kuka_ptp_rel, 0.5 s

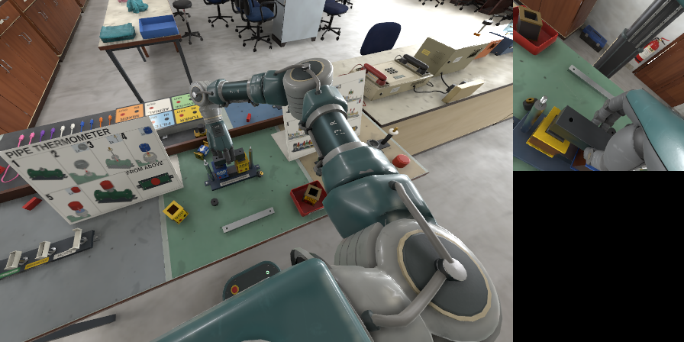R joints 89 22 -110 65 -57 99 42, 524 -96 144, 0 0 -100, -100 4 0, 24, tips 15 28 124, 23 67 125, 6 67 126, -9 40 59, -20 39 54. Torso joints 799. Base. Head -24 57. Camera 120 -32 657, 49 -22 -84, -41 -91 0

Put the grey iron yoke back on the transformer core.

PTP_REL {A1 -1.26, A2 -0.38, A3 -0.26, A4 -0.87, A5 -0.66, A6 -0.83, A7 -0.68}
GRIP(9.4)
